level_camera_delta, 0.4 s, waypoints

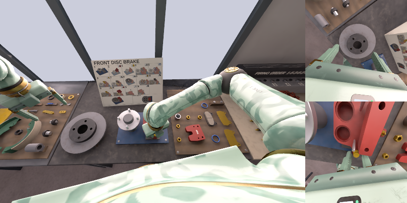R 14 524 174, 0 100 0, 90 0 44, 28. L -438 371 227, 0 100 -1, 69 0 73, 100. Base. Head -12 54. Camera 595, 0 81 59, 100 0 0

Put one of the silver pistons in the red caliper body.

R508435507500498500520 L500500500 B500500500
